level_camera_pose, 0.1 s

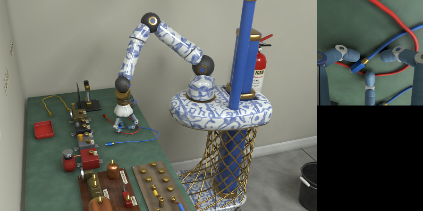R -153 928 1430, 0 100 0, 47 0 -88, 39, tips 0 -27 133, 23 13 133, -25 14 133. Base. Camera 1750, 1 48 88, 100 -2 0
R462732608500600500547500412039t500500500i500500500m500500500 B500500500

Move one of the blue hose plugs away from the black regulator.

R462730609499600500539500408039m500500501
